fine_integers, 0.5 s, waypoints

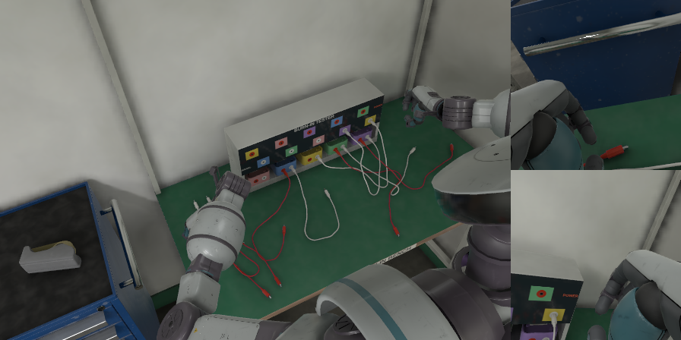R 683 -456 244, 43 9 -90, 81 -47 34, 7, tips 24 39 133, 26 78 135, 9 55 93. L 738 284 30, 31 -3 -95, 21 -97 10, 7, tips 24 -39 133, 26 -78 136, 9 -54 93. Base. Camera -124 405 1190, 64 -25 -73, -43 -90 -8
68350,-45599,24394,24932,15282,6367,703,2400,3871,13336,2646,7777,13524,897,5451,9268,73789,28377,2999,30149,3429,4758,663,2398,-3915,13268,2636,-7809,13563,852,-5429,9255,0,0,0

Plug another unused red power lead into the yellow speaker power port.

68441,-45529,24303,24970,15252,6394,729,2402,3890,13336,2647,7769,13527,898,5454,9281,75884,29106,318,30079,3584,4646,705,2366,-3863,13271,2604,-7756,13550,852,-5447,9211,0,-1,-1
